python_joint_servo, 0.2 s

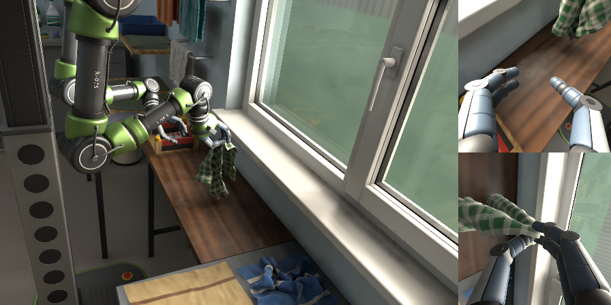R joints -17 -17 130 0 -101 0, 450 -110 277, 75 22 -62, 59 18 78, 0, tips 0 -2 144, 12 4 146, -12 3 147. L joints 27 -20 104 49 -108 -6, 385 171 159, 62 -53 -59, -74 -64 -21, 50, tips 0 34 146, 12 -33 146, -12 -33 147. Torso joints 779. Base. Camera -32 -1077 822, 41 78 -48, 91 -41 10
right.servo_j([-0.295, -0.301, 2.276, -0.007, -1.770, 0.001])
right.gripper.move(0.000)
right.move_thumb(0.000, -0.002, 0.144)
right.move_index(0.012, 0.004, 0.146)
right.move_middle(-0.012, 0.003, 0.147)
left.servo_j([0.473, -0.345, 1.819, 0.863, -1.892, -0.105])
left.gripper.move(0.050)
left.move_thumb(0.000, 0.034, 0.146)
left.move_index(0.012, -0.033, 0.146)
left.move_middle(-0.012, -0.033, 0.147)
torso.move(0.779)
base.move(0.000, 0.000, 0.000)

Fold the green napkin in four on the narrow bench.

right.servo_j([-0.473, -0.264, 2.278, -0.089, -1.802, 0.370])
right.move_thumb(0.000, 0.027, 0.124)
right.move_index(0.012, -0.020, 0.132)
right.move_middle(-0.012, -0.024, 0.131)
left.servo_j([0.433, -0.349, 1.742, 0.995, -1.847, -0.079])
left.gripper.move(0.049)
